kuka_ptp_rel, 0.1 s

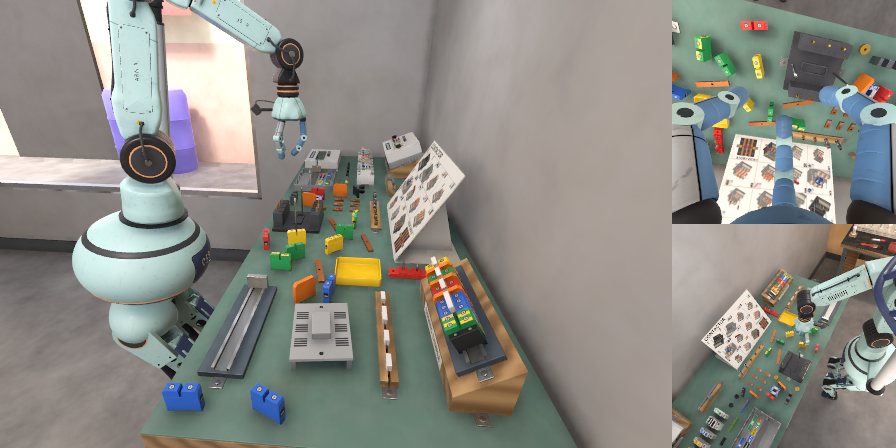R joints -19 -6 119 -3 60 -41, 321 111 1099, 0 0 -100, 47 88 0, 54, tips 0 -48 146, 42 24 146, -7 4 147. Torso joints 272. Base. Camera 369 -856 1328, 8 90 -44, 100 -8 1

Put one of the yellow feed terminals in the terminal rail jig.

PTP_REL {A1 1.49, A2 1.07, A3 1.73, A4 0.25, A5 -2.87, A6 5.47}
GRIP(54.4)
